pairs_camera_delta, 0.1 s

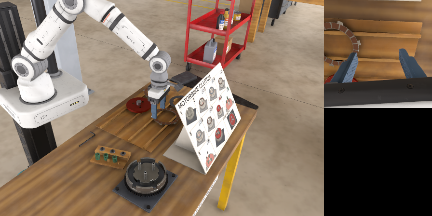R -14 11 1156, -4 82 57, -43 51 -75, 70. Base. Camera 803, 3 -82 -57

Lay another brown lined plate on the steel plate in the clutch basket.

position x=+21 y=-28 z=+55 rotation rx=+0.2 ry=-1.3 rz=-0.8 | base forward=+0 left=+0 turn_left=+0.0
